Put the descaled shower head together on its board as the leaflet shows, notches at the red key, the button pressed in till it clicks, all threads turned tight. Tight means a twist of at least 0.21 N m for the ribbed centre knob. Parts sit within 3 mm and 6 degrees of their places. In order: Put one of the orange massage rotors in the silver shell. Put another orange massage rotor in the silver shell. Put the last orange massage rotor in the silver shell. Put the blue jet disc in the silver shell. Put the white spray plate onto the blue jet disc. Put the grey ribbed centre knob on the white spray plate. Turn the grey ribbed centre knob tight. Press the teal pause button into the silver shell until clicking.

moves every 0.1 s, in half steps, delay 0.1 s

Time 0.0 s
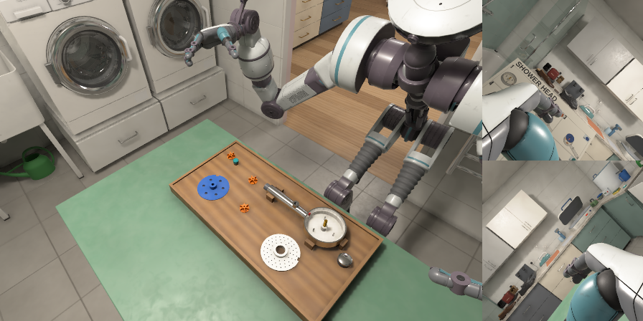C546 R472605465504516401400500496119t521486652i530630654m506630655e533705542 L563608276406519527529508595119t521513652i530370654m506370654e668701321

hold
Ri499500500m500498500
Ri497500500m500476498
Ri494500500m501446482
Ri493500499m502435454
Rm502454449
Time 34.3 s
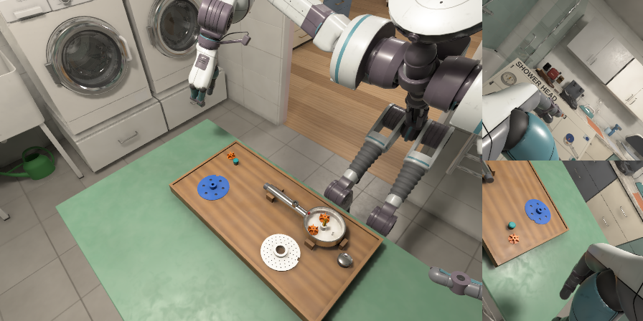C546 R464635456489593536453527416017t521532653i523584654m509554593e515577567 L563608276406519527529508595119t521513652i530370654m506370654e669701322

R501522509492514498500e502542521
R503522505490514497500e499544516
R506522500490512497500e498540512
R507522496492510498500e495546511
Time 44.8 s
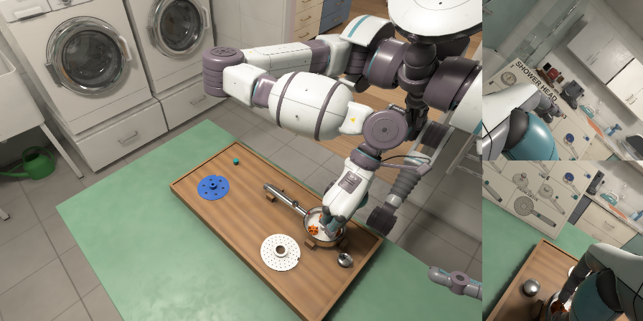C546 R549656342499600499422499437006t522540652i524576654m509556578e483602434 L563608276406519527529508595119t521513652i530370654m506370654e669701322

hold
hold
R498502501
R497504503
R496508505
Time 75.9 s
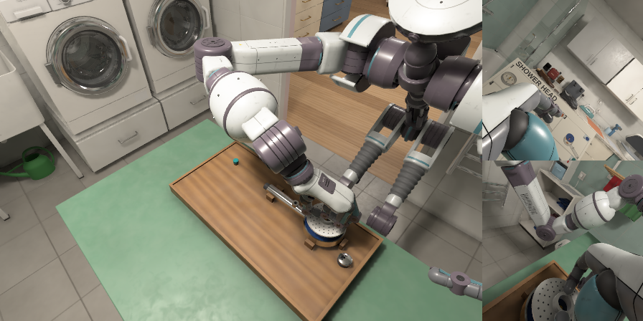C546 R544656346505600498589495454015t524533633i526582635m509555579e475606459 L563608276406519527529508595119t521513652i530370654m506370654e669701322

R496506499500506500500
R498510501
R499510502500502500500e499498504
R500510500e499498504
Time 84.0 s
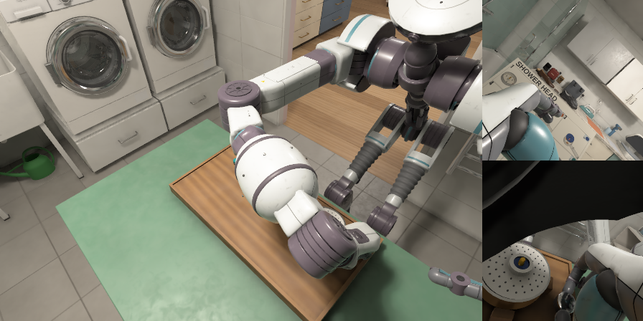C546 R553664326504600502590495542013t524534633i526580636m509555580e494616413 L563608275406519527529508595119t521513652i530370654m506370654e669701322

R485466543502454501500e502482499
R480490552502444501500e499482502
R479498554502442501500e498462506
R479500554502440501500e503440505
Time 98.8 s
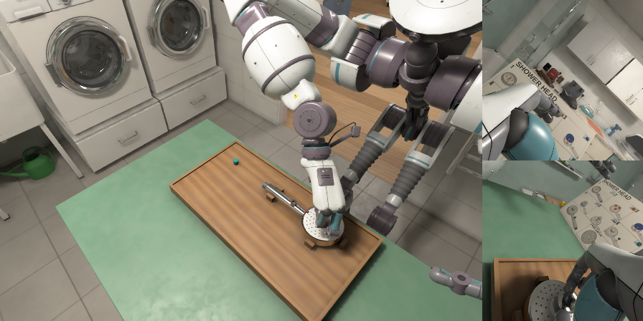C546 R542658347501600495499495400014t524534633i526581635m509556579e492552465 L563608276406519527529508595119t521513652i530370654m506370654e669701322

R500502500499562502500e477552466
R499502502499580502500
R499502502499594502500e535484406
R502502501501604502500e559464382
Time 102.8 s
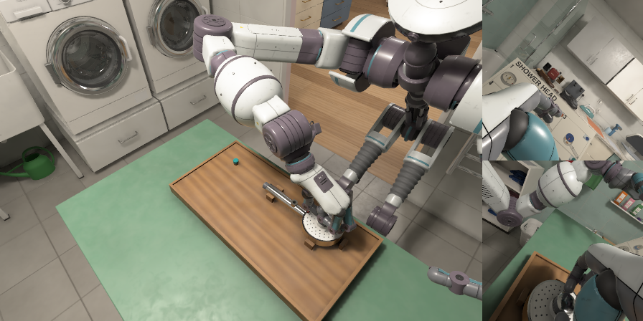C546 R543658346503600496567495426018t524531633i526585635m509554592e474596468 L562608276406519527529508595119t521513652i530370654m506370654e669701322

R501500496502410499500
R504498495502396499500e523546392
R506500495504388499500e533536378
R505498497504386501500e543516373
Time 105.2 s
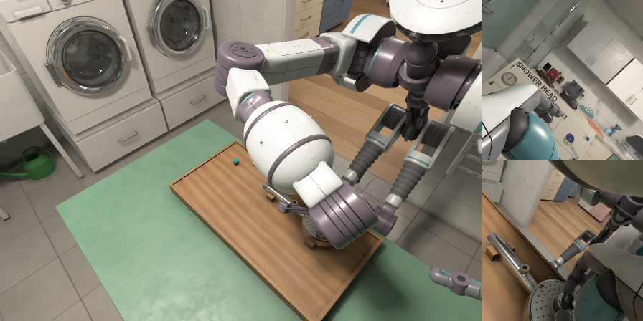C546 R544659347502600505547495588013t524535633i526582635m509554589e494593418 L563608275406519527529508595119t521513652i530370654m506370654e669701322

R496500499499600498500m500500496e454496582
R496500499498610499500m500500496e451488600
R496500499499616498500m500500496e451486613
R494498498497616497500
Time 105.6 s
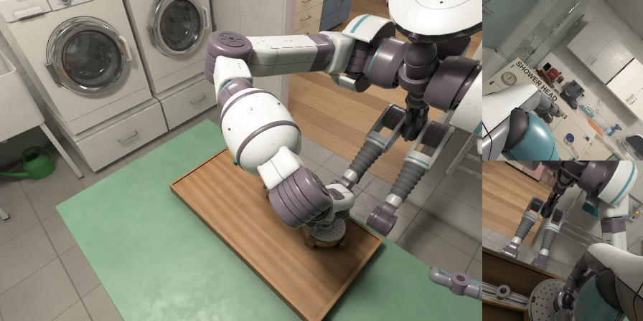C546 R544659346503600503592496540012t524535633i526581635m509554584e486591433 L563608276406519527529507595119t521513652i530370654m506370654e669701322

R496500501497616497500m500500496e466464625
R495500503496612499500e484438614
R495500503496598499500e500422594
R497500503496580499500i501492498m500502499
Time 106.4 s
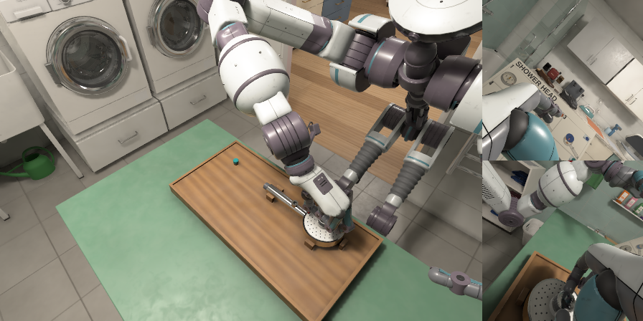C546 R543658346503600497560496420014t524535633i526581635m509556579e486564465 L563608276406519527529508595119t521513652i530370654m506370654e669701322

R496502501498532501500e541434496
R496502501499532502500e549426490
R497502503499532502500e542442492
R498502501499532502500e521470498
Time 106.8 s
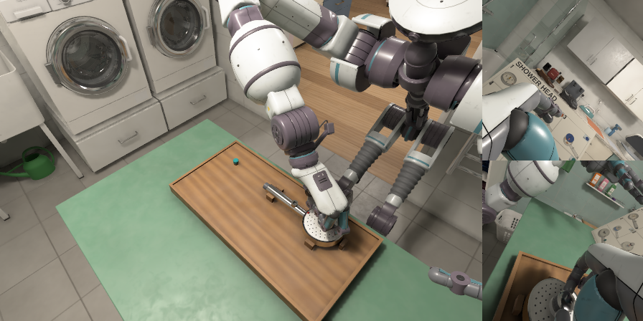C546 R542658346503600496539495408013t525535633i526581635m509556579e494550464 L563608276406519527529508595119t521513652i530370654m506370654e669701322

R498502501500534500500e508490502
R498502501500536500500e498504501
R498502501500538500500e482524505
R498502499499540502500e467542507
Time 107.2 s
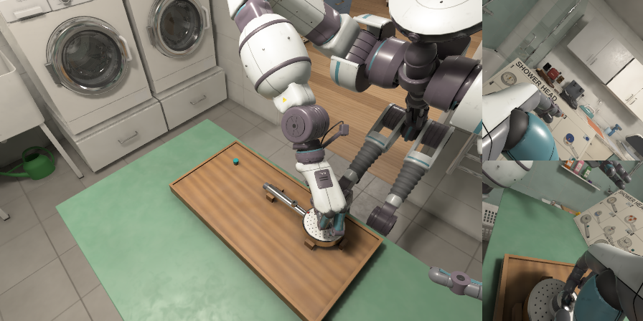C546 R542658347502600495517495402014t525535633i526581635m509556579e496547464 L563608276406519527529508595119t521513652i530370654m506370654e669701322

R498502499499540502500e466548500
R498502499500540500500e471548493
R498502499500552500500e466564481
R499500502499572502500e476558457
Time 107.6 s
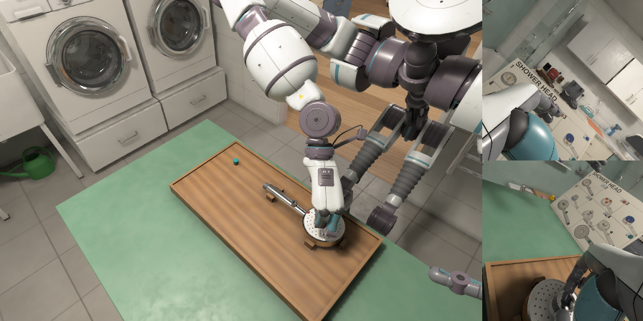C546 R542658347500600495489495401014t525535633i526581635m509556579e490555464 L563608276406519527529508595119t521513652i530370654m506370654e669701322

R499502502499588502500
R500502500499600502500e542480396
R502502501501608502500e565464376
R502502499503612503500
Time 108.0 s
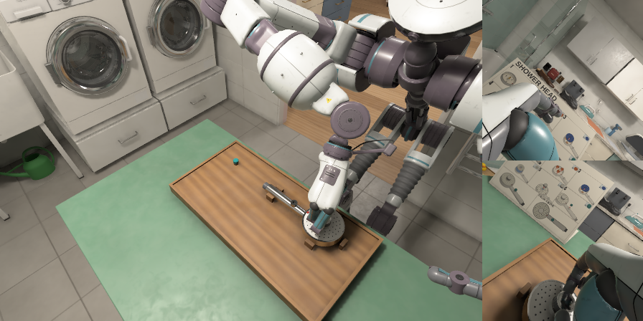C546 R542658347499600495435495424014t524534633i526581635m509556579e490561451 L562608276406519527529508595119t521513652i530370654m506370654e669701322

R502502499503610503500e551518375
R502502499503612503500
R502502501503612503500
R504502499505604504500e555506416
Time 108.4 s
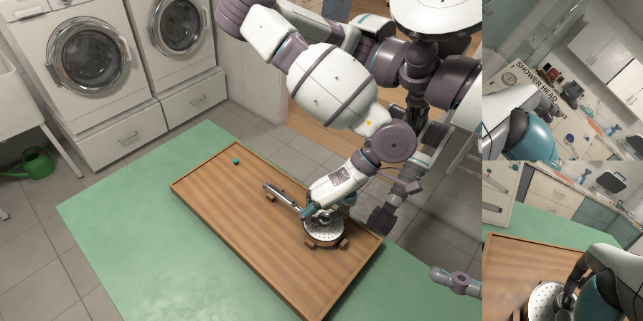C546 R543658348497600497400496492014t524534633i526581635m509556579e500562428 L563608276406519527529508596119t521513652i530370654m506370654e669701322

R504502499506590502500e550496438
R502500499504570501500
R502500499502550499500t501506498i501494497
R502500499502528499500t500502499i500498499
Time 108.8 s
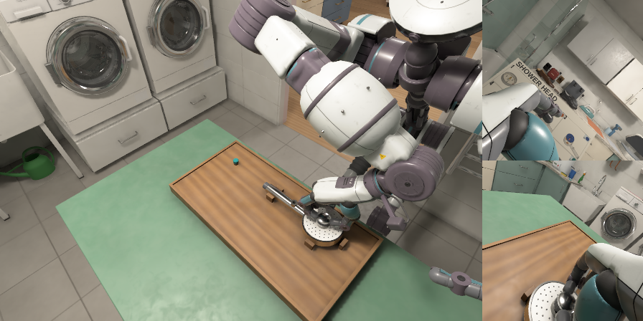C546 R543658348495600501416495554014t523534633i526581635m509556579e509563416 L563608275406519527529508596119t521513652i530370654m506370654e669701322

Rt500499500i500499500
R502502501i500501500
R500502500502496499500t500498500
R500500500502480499500
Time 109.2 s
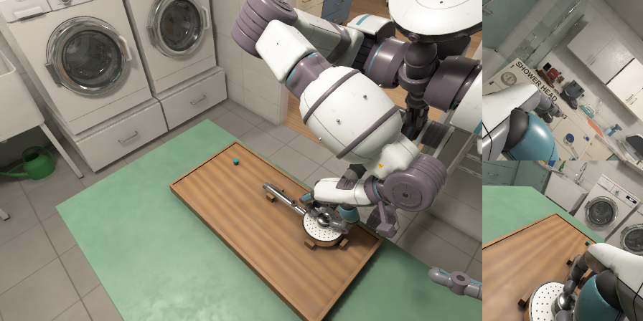C546 R544658348495600502423495563016t523533633i526582636m509556579e510564414 L563608276406519527529508595119t521513652i530370654m506370654e669701322

R499500502501460498500t501497500i500502500e495486517
R499500504500434500500
R497500503500416500500m500500501
R497500503500400500500t500501500m500499506e461484567
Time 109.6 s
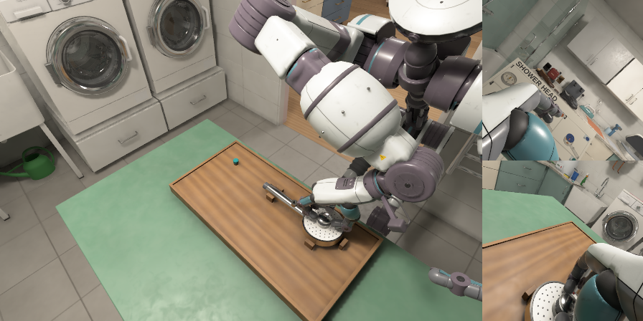C546 R543659347495600502409495540019t524530633i526584636m509556579e508562417 L563608275406519527529508595119t521513652i530370654m506370654e669701322

R498502501501390498500m500500507e433510588
R498500501499386498500t500501500m500500507e415538606
R496502501499386498500m500499506
R496500501497386497500e424540633
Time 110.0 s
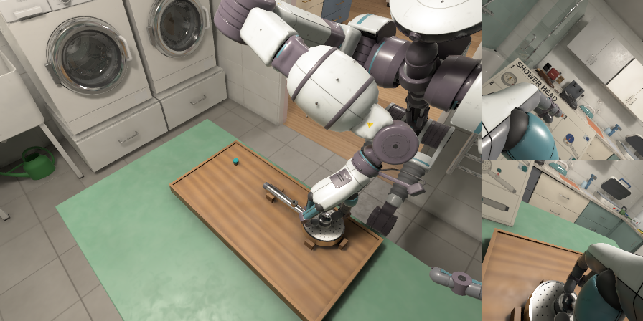C546 R543659347495600499406495467019t524531633i526585636m509556586e497564433 L563608275406519527529508595119t521513652i530370654m506370654e669701322

R498500499497388497500
R498498499497396495500e446542623
R496500499499404496500t500501500
R497498497499416496500e474524578
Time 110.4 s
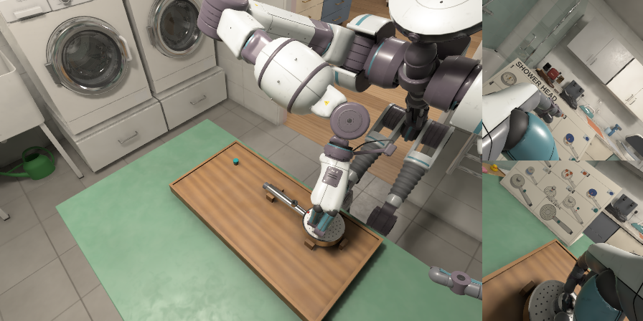C546 R543659347497600497456496410018t524531633i526585636m509554590e484571457 L563608276406519527529508595119t521513652i530370654m506370654e669701322

R499500498499430496500
R499498496497438495500
R499500498499442496500
R497500497499444496500
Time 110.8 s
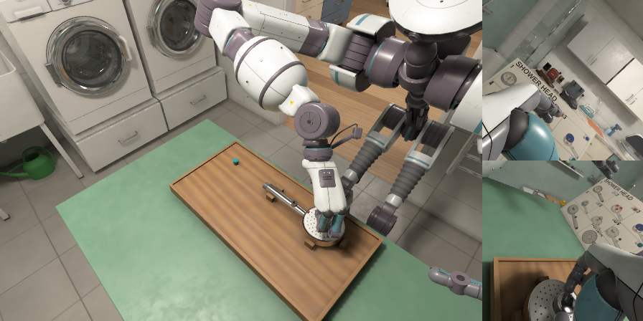C546 R543659347499600496508496400018t524531633i526585636m509554590e480575468 L563608276406519527529508595119t521513652i530370654m506370654e669701322

R500498494499444496500e478570504
R502498494499444496500t499501500e469610499
R501500496501442496500
R499500498501438496500
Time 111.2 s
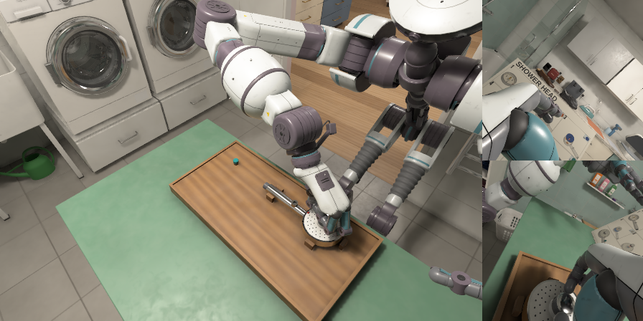C546 R543658346501600495546495412018t524531634i526585636m509554590e476588470 L563608276406519527529508596119t521513652i530370654m506370654e669701322

R503500497503430497500
R503500497502424499500e501564442
R503500497502414499500m500500501
R503500497502400499500t501500500e520546401
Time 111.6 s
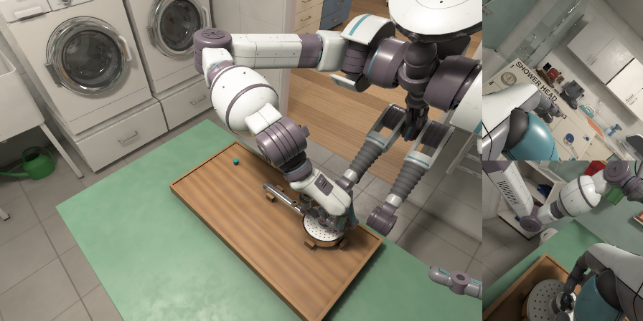C546 R543659346503600497582496443018t523532633i526585636m509554590e474603462 L563608276406519527529508596119t521513652i530370654m506370654e669701322

R505502497502390499500
R507498496504386499500m500500501e543520373
R506500500504386499500m500500502e551494373
R504498499504384501500e555482383
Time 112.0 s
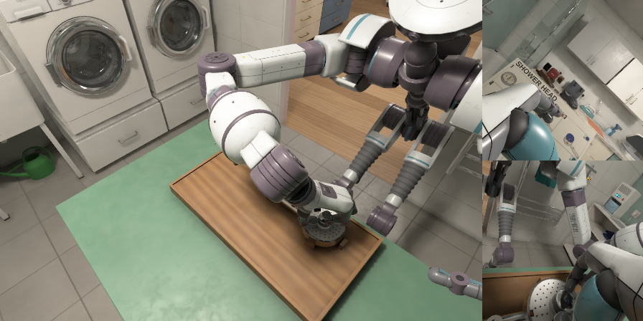C546 R543659346505600499599495514017t524532633i526585636m509554591e479612442 L562608276406519527529508596119t521513652i530370654m506370654e669700322

R504500501503390503500e556482394
R504498501505402504500e554454412
R502496501503420503500e549420436
R501498502503440503500i500500499e542410458 Le502502501
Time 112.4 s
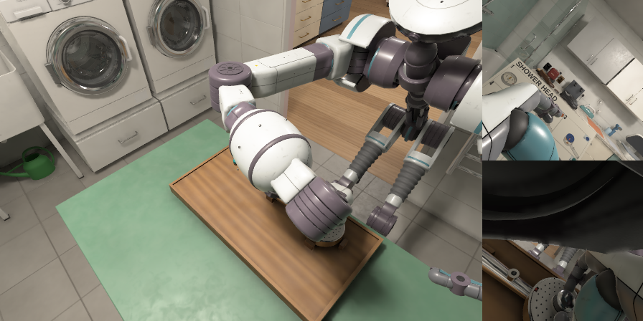C546 R544659346504600503561495579018t524532633i525585636m509554592e489607422 L563608275406519527529508596119t521513652i530370654m506370654e669701322

R501498502503462503500e532432472
R499498502501482502500
hold
hold
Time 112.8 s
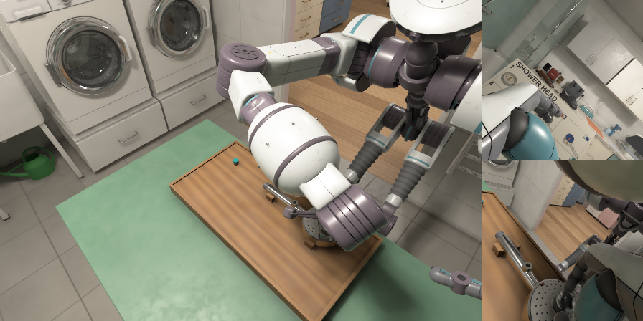C546 R544659347501600505535495594018t524532633i525585635m509554592e495594416 L563608276406519527529508595119t521513652i530370654m506370654e669701322

hold
R499500502e501490502
R499500504501500498500t500502500i500499500e504480501
R499500504501502498500t500505500i501495501
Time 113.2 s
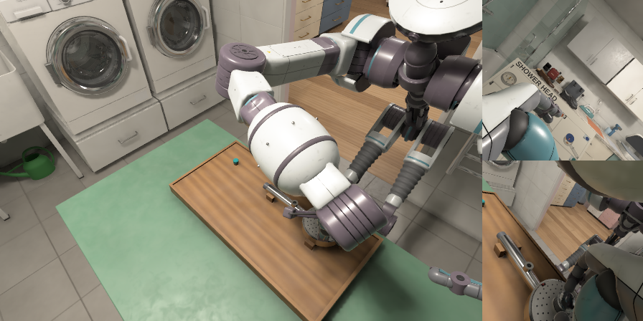C546 R544659347501600505535495594018t524532633i525585635m509554592e495593416 L563608276406519527529508595119t521513652i530370654m506370654e669701322

hold
Rt500499500i501495500
R500500500500504500500t500501499i500498499
R500500500500518500500t500505497i500496497m500500496
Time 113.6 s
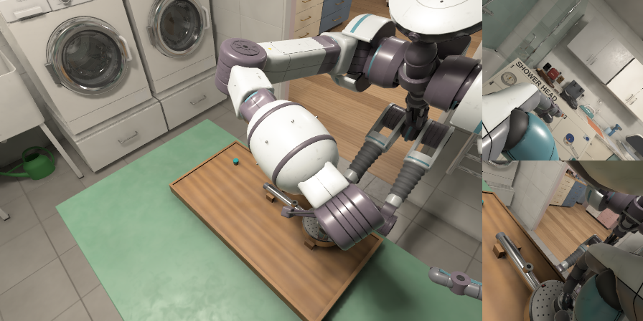C546 R544659347502600505535495593014t524533634i526582636m509554592e495591417 L563608276406519527529508595119t521513652i530370654m506370654e669701322

R499500498500538500500t501508497i501493496e485502523
R499500498500564500500m500500496e476496539
R499500498500584500500t501508498i501492498m500500496
R496500499498600499500m500500496e455496580
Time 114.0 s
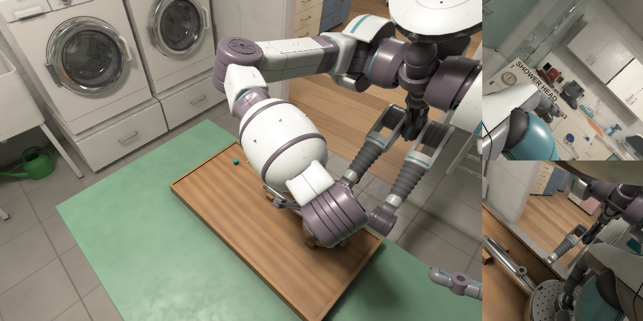C546 R544659347502600505558495581013t524534633i526581634m509554588e493591421 L563608275406519527529508595119t521513652i530370654m506370654e669701322

R496500499498610499500m500500496e450488602
R496500499499616498500i501492497m500500496e449484618
R496500499497616497500e456478624
R494500500496616499500m500500496e469462622
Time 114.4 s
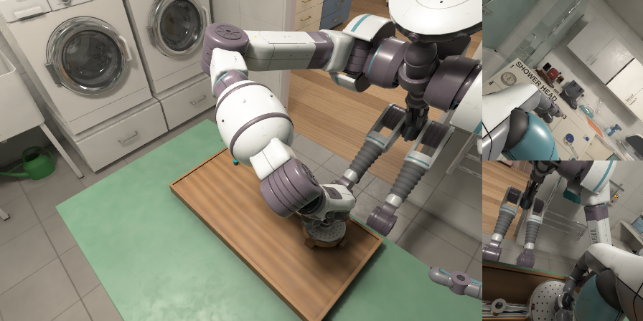C546 R544659346504600502598496520013t524535633i526581635m509555583e484589439 L563608276406519527529508595119t521513652i530370654m506370654e669700322

R494500500496612499500e487438611
R494500500497596497500
R496500501496580499500m500501499e519414560
R496502501496570499500
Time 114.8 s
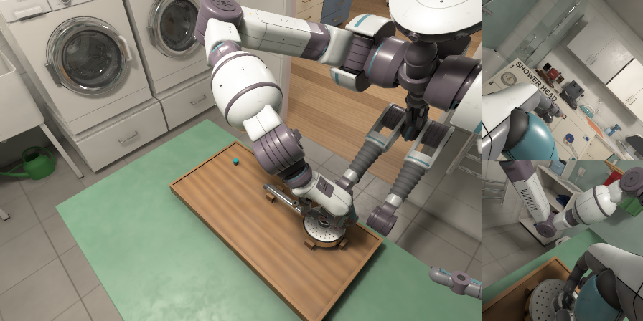C546 R543658346504600499584496446013t524535633i526581635m509555579e481577460 L563608276406519527529508595119t521513652i530370654m506370654e669701322

R496502501496558501500e538410526
R496502501498544501500e534430512
R496502501498534499500
R496502501500530500500e539436497
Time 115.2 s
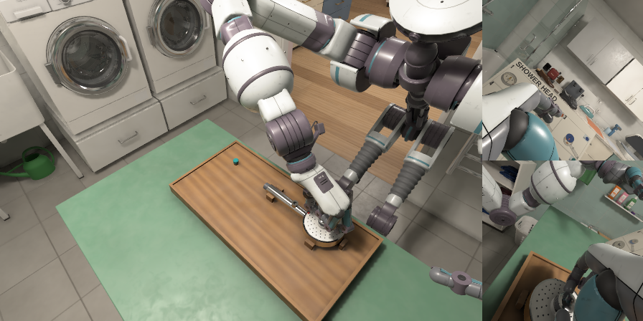C546 R543658346503600496555495417013t524535633i526581635m509556579e488559465 L563608276406519527529508595119t521513652i530370654m506370654e669701322

R496502501499530502500e544434493
R497504503499530502500e538448493
R497504503500528500500e519472500
R495504503500528500500e506492502
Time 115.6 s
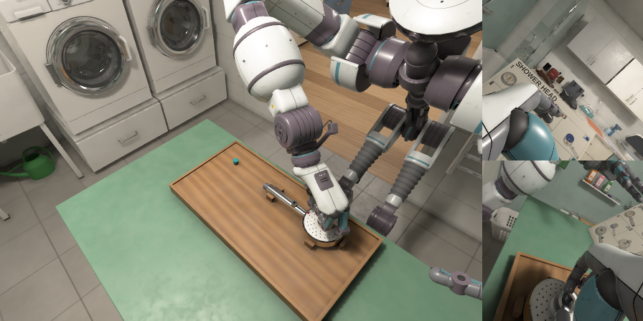C546 R543658346502600495536495407013t524535633i526581635m509556579e496547464 L563608276406519527529508595119t521513652i530370654m506370654e669701322

R496502501499532502500e499500502
R498502501499538502500e488514505
R498502499499540502500e473536506
R496502499498540501500e465550504
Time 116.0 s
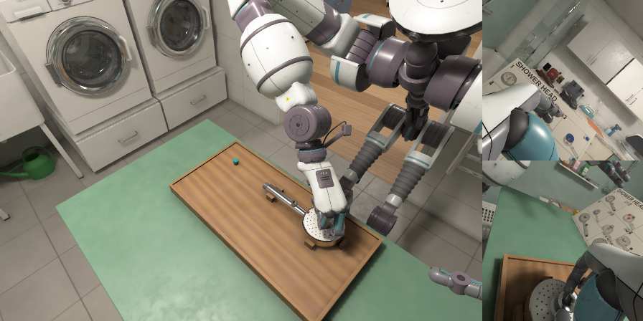C546 R543658347501600496514496401013t524535633i526581635m509556579e496547464 L563608276406519527529508595119t521513652i530370654m506370654e669701322

R496502499498540501500e465554500
R496502499498544501500e467554490
R498502501500560500500e485540468
R498502501500578500500
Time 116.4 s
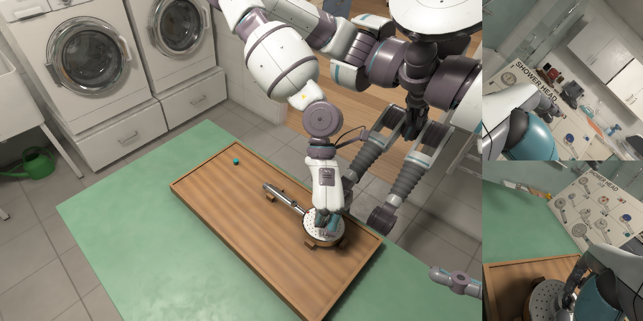C546 R543658347499600495484495401013t525534633i526581635m509556579e489557464 L563608276406519527529508595119t521513652i530370654m506370654e669701322

R500502500499592502500e538478409
R500502500501604504500e560462385
R500502500501610504500
R502502501501610504500
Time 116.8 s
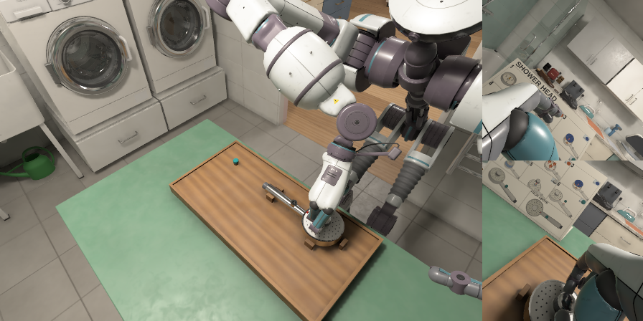C546 R543658347498600496429495429014t524534633i526581635m509556579e495556448 L563608276406519527529508595119t521513652i530370654m506370654e669701322

R502500501503610503500
R502500499503612503500e562508392
R502500499503610503500
R505500497503600503500e546514426
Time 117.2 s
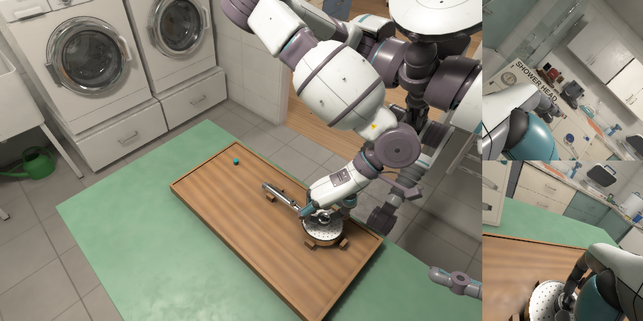C546 R543659348496600498400496501014t523534633i526580635m509556579e506556426 L563608276406519527529508595119t521513652i530370654m506370654e669701322

R505500497504582501500
R505498497504562501500
R504500499504540501500t501505499i500496499
Rt500501500i500499500
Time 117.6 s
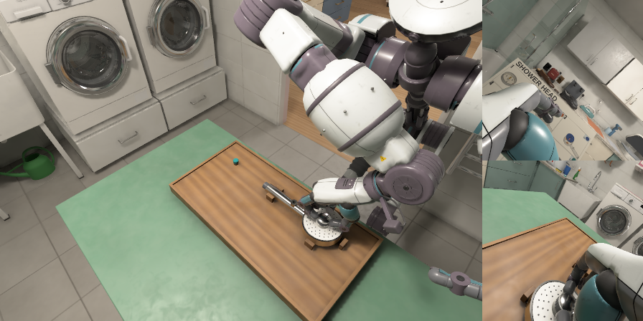C546 R543659347495600502418495557013t523534633i526581635m509556579e512559415 L563608275406519527529508596119t521513652i530370654m506370654e669701322

R502500501502504499500t500499500i500500499
Ri500500499
R502500501500490500500t500498500i500500499
R502500501500472500500i500501500
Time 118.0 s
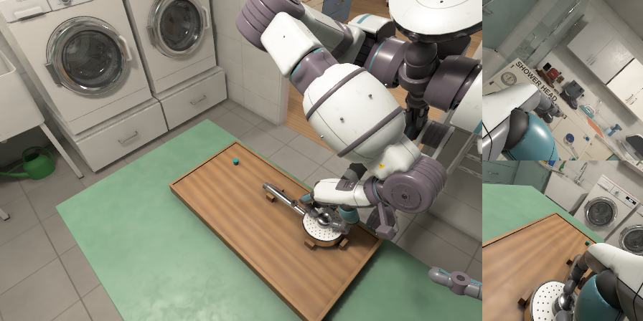C546 R544659348496600503423495563015t523533633i526582635m509556579e513560413 L563608276406519527529508595119t521513652i530370654m506370654e669701322

R499498502500450500500t500497500i500502500e491486522
R498500501500428500500t500499500
R498500501500410500500e448512555
R498500501501396498500i500501500m500499506
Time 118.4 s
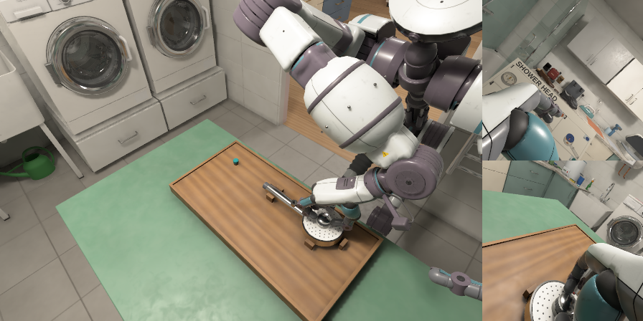C546 R543659347495600502406495535019t523531633i526584635m509556579e511558418 L563608275406519527529508595119t521513652i530370654m506370654e669701322

R495502503499388498500t501500500m500498509e414540595
R496500501499386498500m500498509e407550612
R498502501499386498500m500500507
R498500499497386497500e426542634
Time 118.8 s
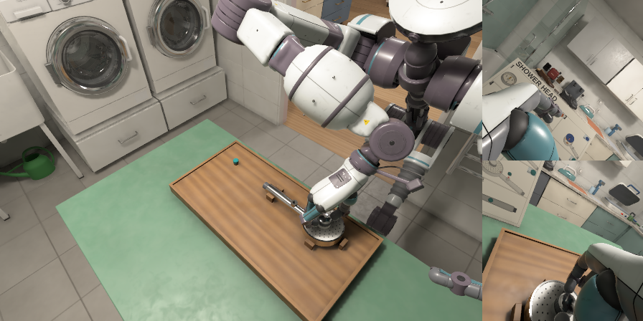C546 R543659347495600499409495460018t524531633i526585635m509553587e495565435 L563608276406519527529508595119t521513652i530370654m506370654e669701322

R498500499497390497500
R498500499497400497500e449538618
R498502499497408495500
R499500498499420496500e476524570
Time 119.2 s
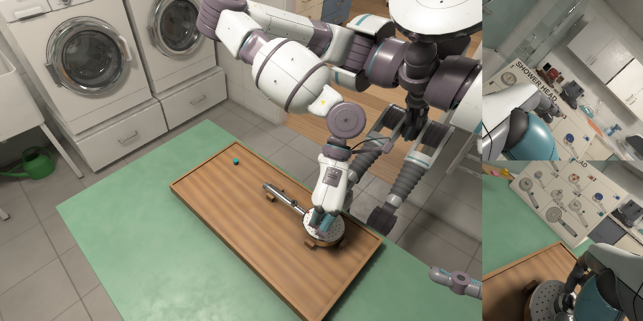C546 R543659347496600496462495408018t524531633i526585635m509554591e483572458 L563608276406519527529508595119t521513652i530370654m506370654e669701322

R499500498499432496500
R499498496499440496500
R497500497499442496500
R499500496499444496500e481550513
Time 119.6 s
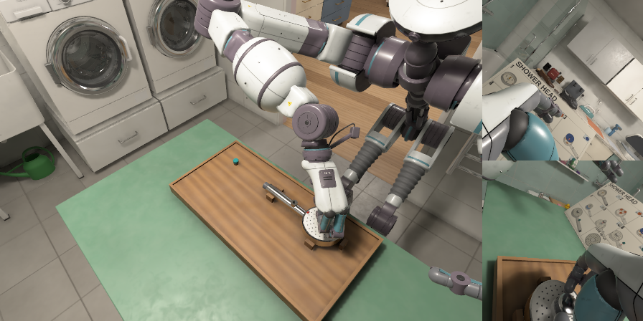C546 R543659347499600495513495401019t524531633i526585635m509554591e480576469 L563608276406519527529508595119t521513652i530370654m506370654e669701322

R499500496499444496500e474588504
R499500496501444496500e472606496
R499500496501442496500t499501499
R501500496501436496500
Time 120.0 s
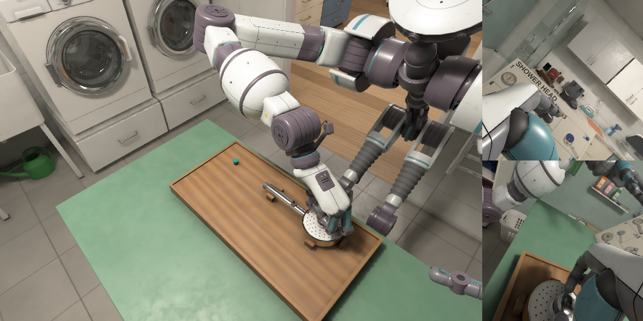C546 R543659346501600495551495414019t525530634i526585635m509554591e475590470 L563608276406519527529508595119t521513652i530370654m506370654e669701322

R501500496502428499500e499564449
R504502495502422499500t499501500
R504500495502412499500e514548414
R505504497503400497500t499501500
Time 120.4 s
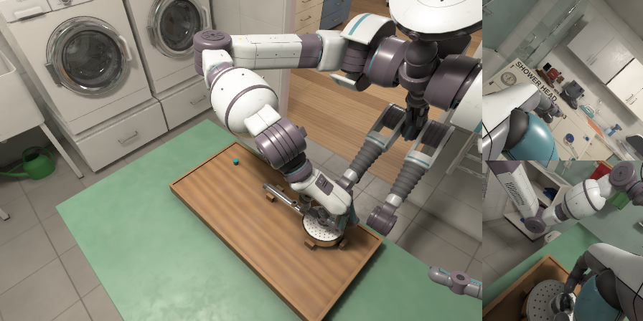C546 R543658346503600496585495448019t524531633i526585635m509554591e474604461 L563608276406519527529508596119t521513652i530370654m506370654e669700322

R505500497504390499500e535528379
R505500497504386499500
R505498497504386501500e553492374
R504502501504386501500t501500500m500500501e557478383
